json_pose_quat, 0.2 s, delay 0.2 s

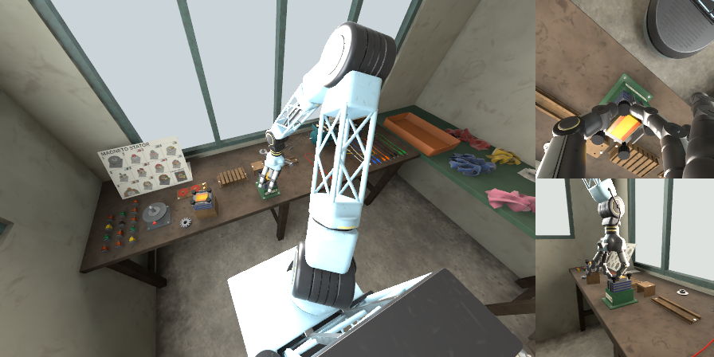R 612 -153 153, -1 0 -100, -55 84 0, 19, tips 0 -23 175, 30 111 168, 0 19 178, -30 111 168. Camera 11 171 925, 59 -27 -76, -42 -91 0
{"arm": {"position": [0.612, -0.153, 0.153], "rotation": [0.003, 0.286, -0.958, 0.000], "gripper": 0.019, "thumb": [0.000, -0.023, 0.175], "index": [0.030, 0.111, 0.168], "middle": [0.000, 0.019, 0.178], "ring": [-0.030, 0.111, 0.168]}}

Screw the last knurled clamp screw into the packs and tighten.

{"arm": {"position": [0.613, -0.153, 0.153], "rotation": [0.001, 0.002, -1.000, 0.000], "gripper": 0.003, "thumb": [0.000, -0.006, 0.169], "index": [0.030, 0.099, 0.175], "middle": [0.000, -0.009, 0.164], "ring": [-0.030, 0.098, 0.175]}}
